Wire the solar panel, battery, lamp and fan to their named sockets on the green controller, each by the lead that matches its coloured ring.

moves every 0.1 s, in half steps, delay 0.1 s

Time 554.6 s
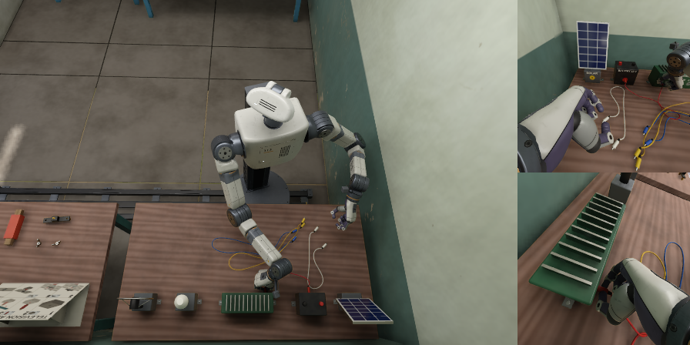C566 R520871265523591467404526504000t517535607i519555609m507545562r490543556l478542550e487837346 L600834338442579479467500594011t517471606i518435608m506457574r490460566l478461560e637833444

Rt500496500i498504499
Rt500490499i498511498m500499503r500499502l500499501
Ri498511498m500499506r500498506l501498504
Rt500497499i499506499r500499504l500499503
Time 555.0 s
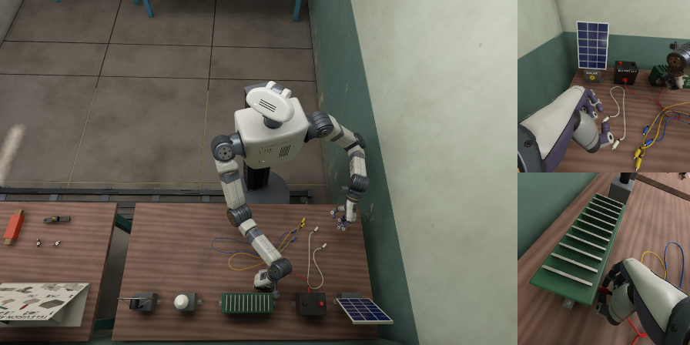C566 R520871264523591467404526504008t517530607i518561608m507545563r490543556l478542551e487837346 L600834338442579479467500594011t517471606i518435608m506457574r490460566l478461560e637833444

Rt500502500m500500506r500497504l501498505
Ri500499500m500500506r500498504l500500503
Ri500499500r500499505l500500503
Rl500500502
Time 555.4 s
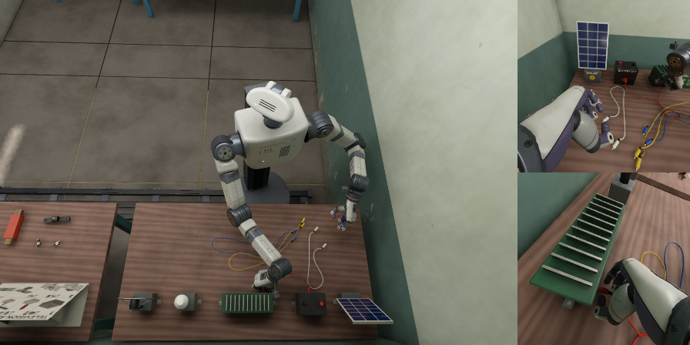C566 R520870264523591467404526504013t517527606i517567607m507544571r490540562l478540556e487837346 L600834338442579479467500594011t517471606i518435608m506457574r490460566l478461560e637833444

hold
Rm499500501
R501500502l500499501
R501492511501496502500
R502482521501492502500
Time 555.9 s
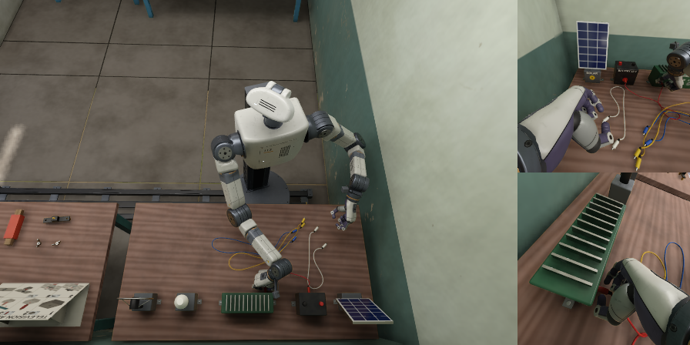C566 R520870264523591467404526504012t517528606i517566607m506544574r490540566l478540559e487837346 L600834338442579479467500594011t517471606i518435608m506457574r490460566l478461560e637833444

R506474533499478503500l501500501
R514472540497466504500e466520517
R520472544497460504500
R525472541497460504500
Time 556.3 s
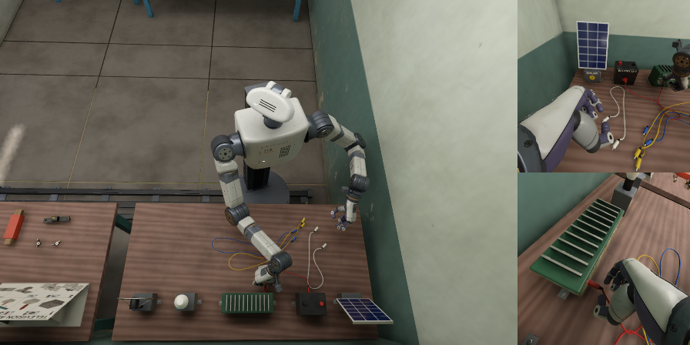C566 R521866270526592469403525491012t517528606i517566607m506544574r490540566l479539560e483840349 L600834338442579479467500594011t517471606i518435608m506457574r490460566l478461560e637833444

R532476540497458504500
R534480536496458505500
R539484536496460505500
R540484534496460502500
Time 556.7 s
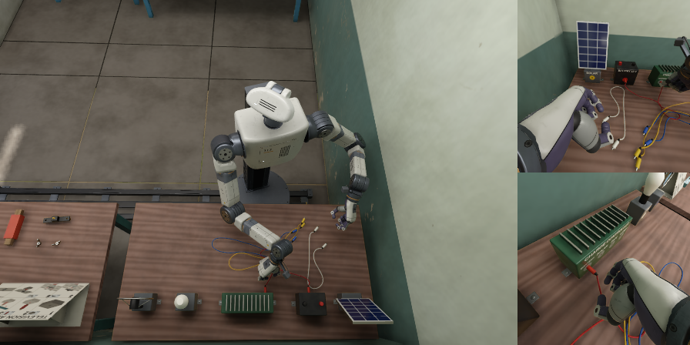C566 R527861278531592475409521464012t517528606i517566607m506544574r490540566l479539560e478843352 L600834338442579479467500594011t517471606i518435608m506457574r490460566l478461560e637833444

R543486532496458502500
R543490532496458502500e482502500
R546492533496458502500
R547492530496460500500
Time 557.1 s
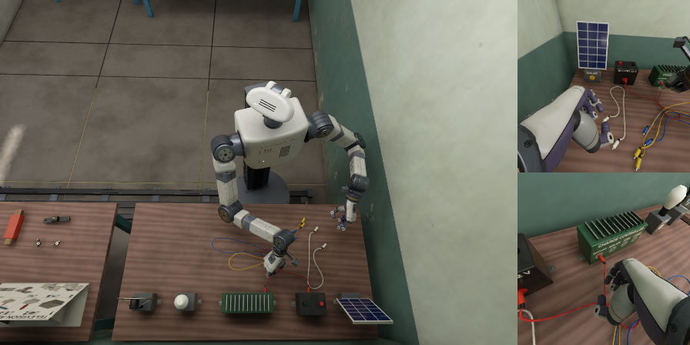C566 R536858285535592482423518439012t517528606i517566607m506544574r490540566l479539560e476844353 L600834338442579479467500594011t517471606i518435608m506457574r490460566l478461560e637833444

R548494527494460501500
R548496527494458501500
R548496527496458500500
R549498526496458500500e485490483
